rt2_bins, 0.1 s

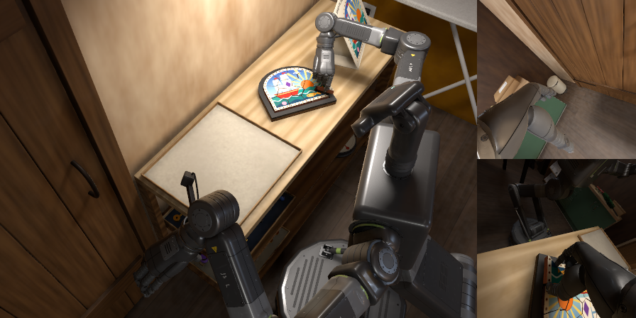R 280 -530 63, 0 0 -100, -28 96 0, 23, tips 15 19 124, 15 70 126, 6 45 63, -10 42 56, -22 42 51. L 446 396 365, 0 0 -100, -76 -65 0, 96, tips 15 12 123, 21 -106 124, 4 -106 125, -13 -107 122, -28 -104 102. Base. Camera 189 665 1240, 20 -54 -82, -95 -33 -1

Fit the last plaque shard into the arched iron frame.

0 128 128 128 128 128 128 232 128 128 128 128 128 128 128 128 128 128 128 128 128 128 128 128 128 128 128 128 128 0 128 128 128 128 128 128 128 128 128 128 128 128 128 128 128 128 128 128
